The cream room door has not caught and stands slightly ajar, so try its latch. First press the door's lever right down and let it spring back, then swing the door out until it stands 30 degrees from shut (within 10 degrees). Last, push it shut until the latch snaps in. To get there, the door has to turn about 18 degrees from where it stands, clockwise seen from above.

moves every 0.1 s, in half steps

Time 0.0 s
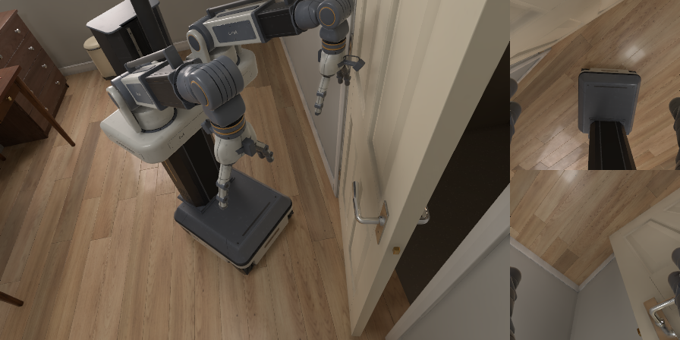C551 R474633350500600500561500579126t500425646i512574647m488574647e459581368 L532652433500600500438500421126t500575645i512426647m488426647e515599450

R499498501 L499498501t500499500i500501500m500501500
R493498496500502500500 L497496494501502496500t500491500i500509500m500509500
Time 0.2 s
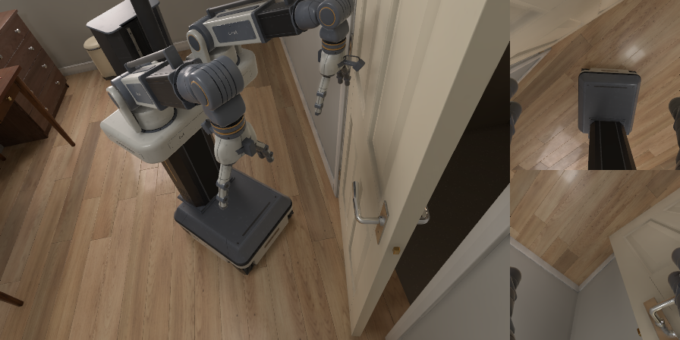C551 R474633350500600500561500579126t500425646i512574647m488574647e459581368 L532652433500600500438501421126t500574646i512427647m488427647e515599450

R483498489500504500500 L493492482503508492500t500488500i500512500m500512500
R470498479500508500500 L489486466507514484500t500489500i500511500m500511500
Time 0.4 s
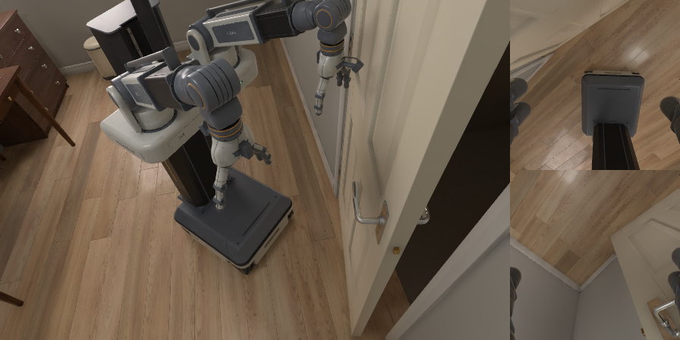C551 R473633349500600500562500578126t500425646i512574647m488574647e458582367 L532651432503600501437503423116t500567646i512434647m488434647e513598448

R459498470500510500500 L484484451510518476500t500492500i500511500m500511500
R452496466500512500500 L483482441511522472500t500493500i500511500m500511500
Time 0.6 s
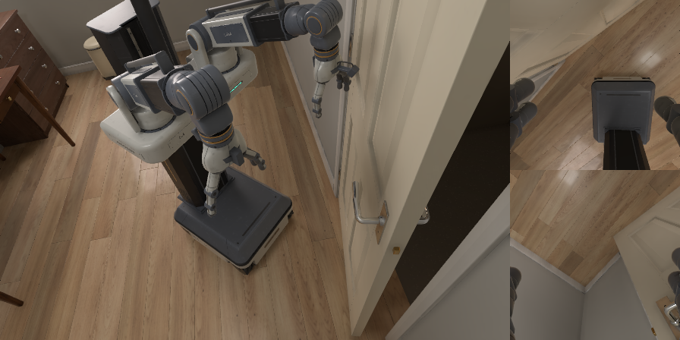C551 R467633345500600500566500575126t500425646i512574647m488574647e455582364 L530649425514599505431513429101t500560646i512442647m488442647e509597442

R449496466500514500500 L483482441511522472500t500494500i500511500m500511500
R448496468500514500500 L484482442511522472500t500494500i500511500m500511500
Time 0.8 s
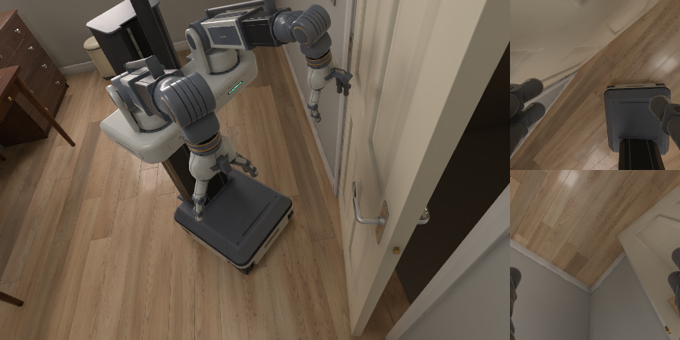C551 R462633341500600500569500572126t500425646i512574647m488574647e450581361 L529647419524597508428523435090t500556646i512449647m488449647e503597435

R448498471500514500500 L484484442511522472500t500494500i500511500m500511500
R448498471497514500500 L483482441511524472500t500493500i500511500m500511500
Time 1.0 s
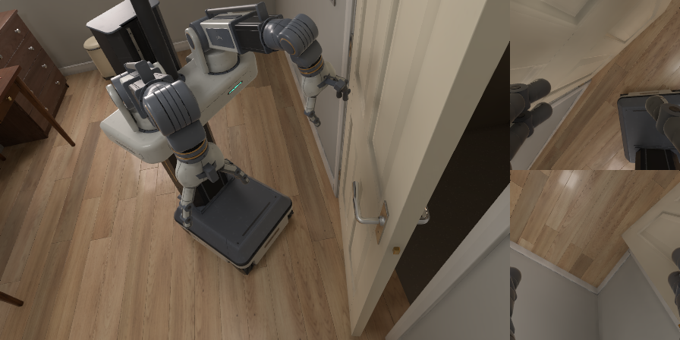C551 R457633338500600500573500568126t500425646i512574647m488574647e446581358 L528646413535593510425534442080t500553646i512456647m488456647e497597429

R446498472499514501500 L481482442511524472500t500492500i500511500m500511500
R445496473500512500500 L483482443510522473500t500491500i500512500m500512500
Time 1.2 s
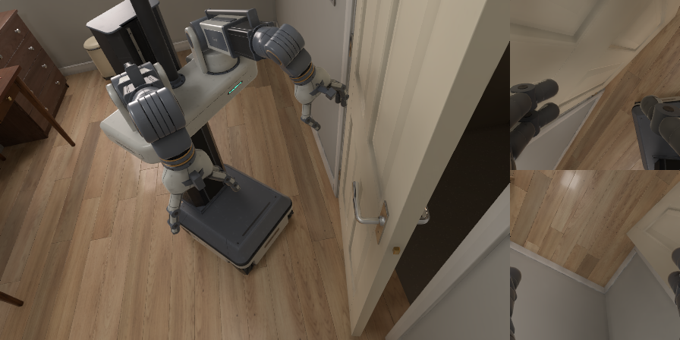C551 R451633334500600500576500565126t500425646i512574647m488574647e441581356 L526644406545589510425544451069t500548646i512462647m488462647e490597423

R446498475500512500500 L484484442510522473500t500491500i500512500m500512500
R449498478500512500500 L486484443511522472500t500491500i500506500m500506500
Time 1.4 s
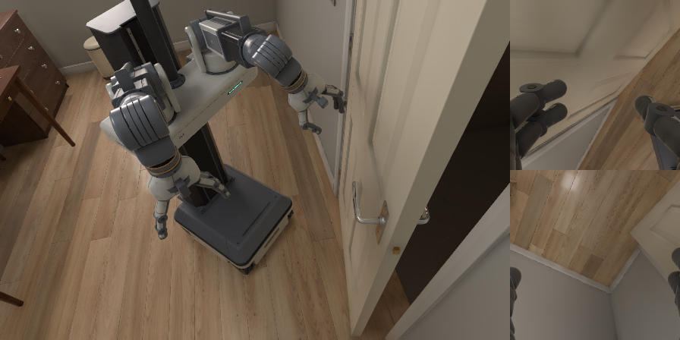C551 R446633332500600500579500561126t500425646i512574647m488574647e437581353 L525642400554584510426552458056t500542646i512469647m488469647e485598418

R453498482499512501500 L486484443511524472500t500490500i500506500m500506500
R463496486499510501500 L484484445511522472500t500489500
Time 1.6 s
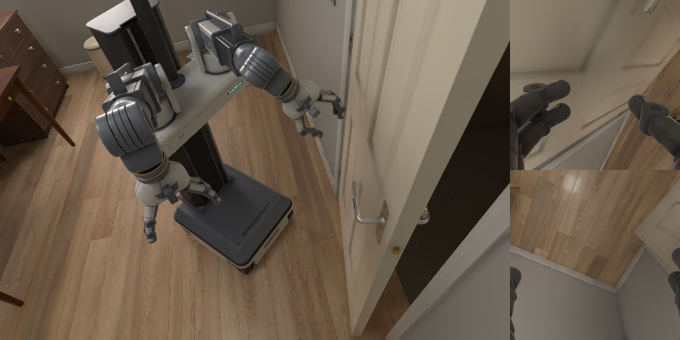C551 R441633329500600500581500558126t500425646i512574647m488574647e433582351 L524641394563577508428562467048t500536646i512472647m488472647e479600413

R476496493 L484484445511522472500t500495499i500502499m500502499
R489496497500502500500 L484484442511522472500t500492498i500508498m500508498
